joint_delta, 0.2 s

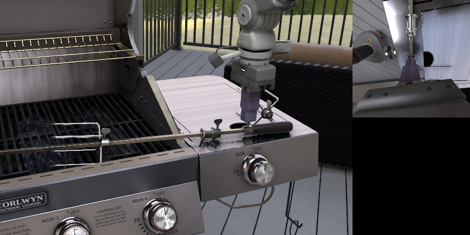R joints -8 62 -1 68 1 49 94, 644 85 49, 0 0 -100, 100 5 0, 2. Torso joints 262. Camera -120 606 419, 84 -38 -38, -40 -92 2

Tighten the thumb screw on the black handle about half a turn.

R492500486500514501576498
